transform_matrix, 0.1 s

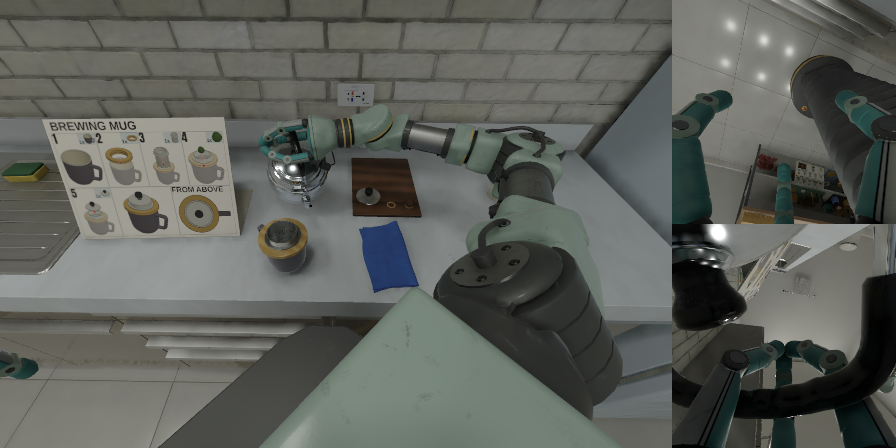R 548 -298 257, 60 79 -10, -72 60 34, 0, tips 0 -8 148, 7 5 147, -6 3 148. L 363 206 253, 0 0 -100, 12 -99 0, 117, tips 0 67 147, 57 -33 147, -57 -33 147. Base. Head -44 48. Camera 83 -56 575, 48 -46 -75, -69 -72 0
right matrix: -0.333 -0.723 0.605 0.548 0.135 0.598 0.790 -0.298 -0.933 0.345 -0.101 0.257; gripper: 0.000; thumb: 0.000 -0.008 0.148; index: 0.007 0.005 0.147; middle: -0.006 0.003 0.148
left matrix: 0.993 0.119 0.003 0.363 0.119 -0.993 0.000 0.206 0.003 0.000 -1.000 0.253; gripper: 0.117; thumb: 0.000 0.067 0.147; index: 0.057 -0.033 0.147; middle: -0.057 -0.033 0.147
base: 0.000 0.000 0.000
head: -0.761 0.846

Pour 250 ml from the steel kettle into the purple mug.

right matrix: -0.359 -0.725 0.588 0.551 0.118 0.590 0.799 -0.317 -0.926 0.356 -0.126 0.229; thumb: 0.000 -0.003 0.146; index: 0.005 0.003 0.146; middle: -0.001 0.000 0.146
left matrix: 0.993 0.120 0.004 0.363 0.120 -0.993 -0.002 0.206 0.004 0.002 -1.000 0.253; thumb: 0.000 0.066 0.147; index: 0.058 -0.033 0.147; middle: -0.058 -0.033 0.147
